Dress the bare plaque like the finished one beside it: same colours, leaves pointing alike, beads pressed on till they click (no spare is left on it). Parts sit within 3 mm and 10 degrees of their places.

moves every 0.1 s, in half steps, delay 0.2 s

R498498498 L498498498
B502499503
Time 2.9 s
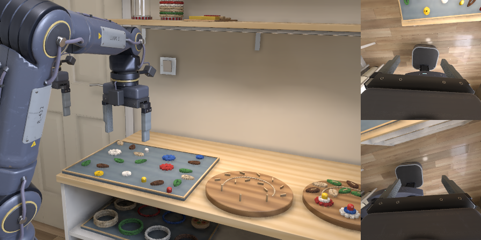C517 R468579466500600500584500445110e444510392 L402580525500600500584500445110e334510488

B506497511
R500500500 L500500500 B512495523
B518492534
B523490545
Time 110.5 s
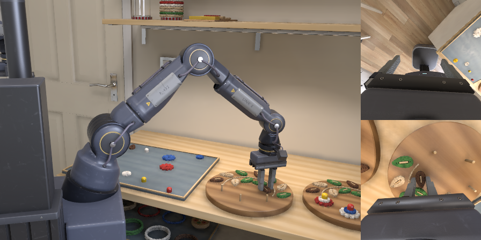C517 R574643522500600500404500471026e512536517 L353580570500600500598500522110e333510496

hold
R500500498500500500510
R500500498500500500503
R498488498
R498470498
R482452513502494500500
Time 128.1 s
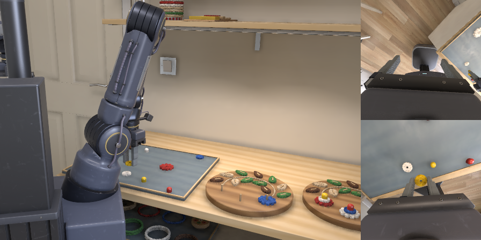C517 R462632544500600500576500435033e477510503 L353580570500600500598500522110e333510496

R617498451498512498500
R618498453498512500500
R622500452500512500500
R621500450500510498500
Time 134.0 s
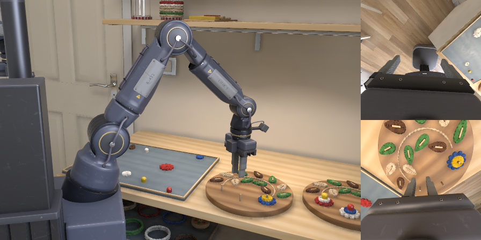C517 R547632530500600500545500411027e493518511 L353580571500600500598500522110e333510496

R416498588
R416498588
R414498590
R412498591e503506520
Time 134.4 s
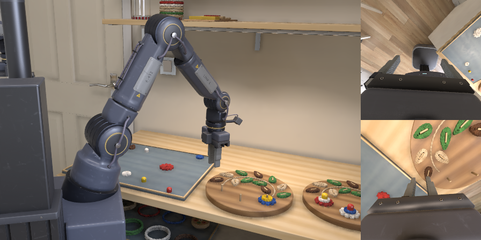C517 R530632547500600500545500411027e489516512 L353580571500600500598500522110e333510496

R413498592
R416500590
R415498592
R416498588
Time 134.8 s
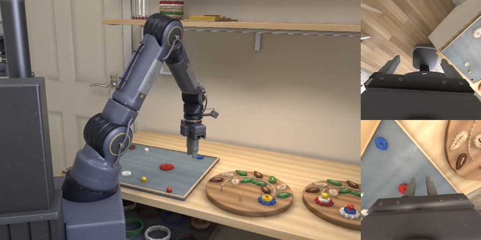C517 R512632566500600500546499411027e489517517 L353580571500600500598500522110e333510496

R412498591
R416500588
R416498590
R418500587
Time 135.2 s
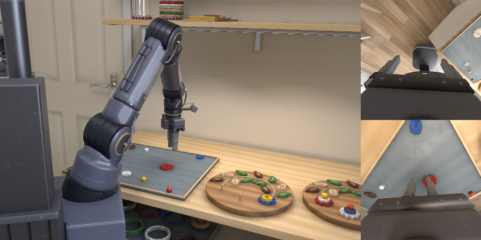C517 R491632589500600500545500411027e487522532 L353580571500600500598500522110e333510496

R418502586
R430510573e480536562
R445520556e485536555
R465528534
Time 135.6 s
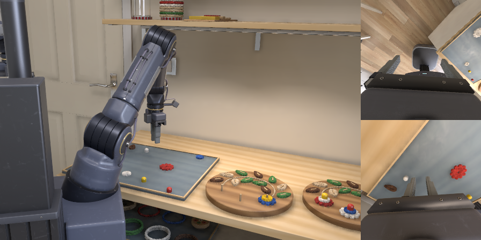C517 R475632606500600499545499411027e484527543 L353580571500600500598500522110e333510496

R486526515
R498518500
hold
hold
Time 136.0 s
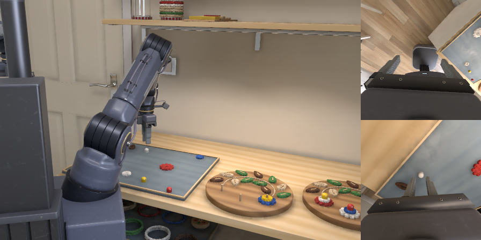C517 R467638615500600499545499411027e481533552 L353580571500600500598500522110e332509496

hold
hold
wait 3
R498518498
R497534496
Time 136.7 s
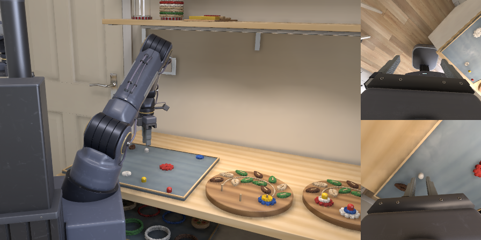C517 R467639614500600500545500411027e481534552 L353580570500600500598500522110e332509496

R497536496
R500528498
R500516498
R500506498500500500485
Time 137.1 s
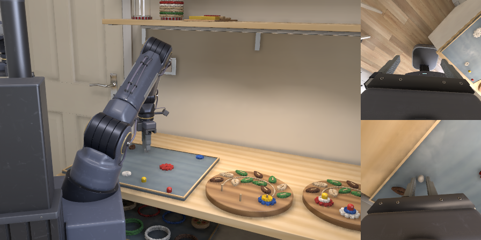C517 R467645614500600500545500411027e481536555 L353580571500600500598500522110e332509496

hold
hold
hold
hold
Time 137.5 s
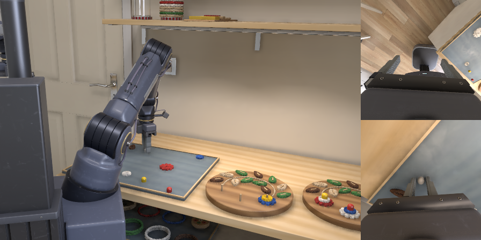C517 R467647614500600500545500411020e481537556 L353580570500600500598500522110e332509496

hold
R500498498502500500494
hold
hold
hold
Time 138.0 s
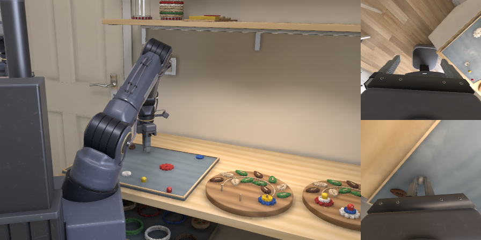C517 R467647614500600500545500411017e481537556 L353580570500600500598500522110e332509496

R500478498
R503456493
R520434474
R542428450
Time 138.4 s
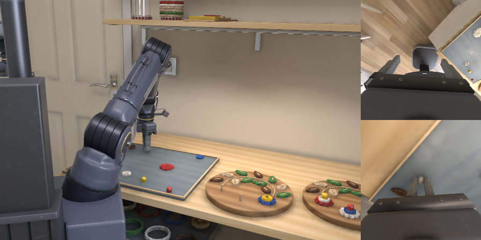C517 R467643614500600501545500411017e481535554 L353580571500600500598500522110e333509496

R564448428
R578474413
R585492406
R585498404
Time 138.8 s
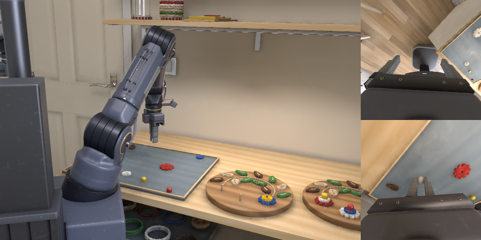C517 R478632603500600501545501411017e484527542 L353580570500600500598500522110e332509496

R586498402
R583498406
R585498406
R583498406
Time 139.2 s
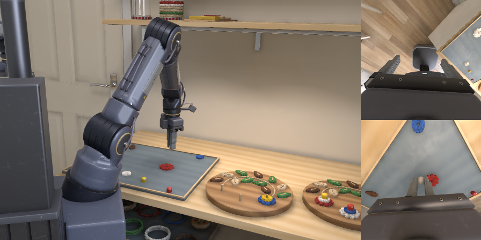C517 R499632580500600501545501411017e488519524 L353580570500600500598500522110e333509496

R583498406
R585498406
R587498404
R585498406
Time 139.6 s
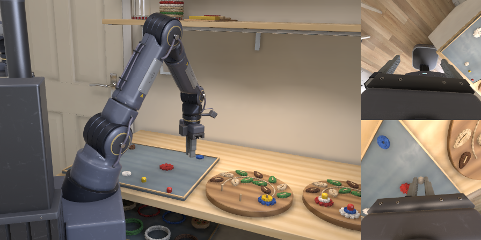C517 R518632560500600501545501411017e488516515 L353580570500600500598500522110e333509496

R583498406e513504480
R583498406
R585500404
R583498406
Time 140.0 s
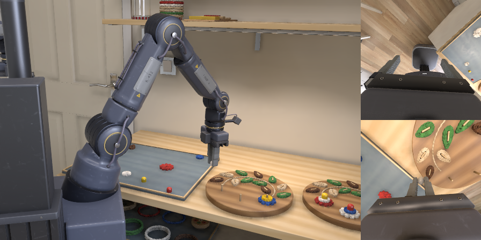C517 R536632540500600501545501411017e491517510 L353580571500600500598500522110e333510496

R583498406
R585498406
R579500409
R576502414
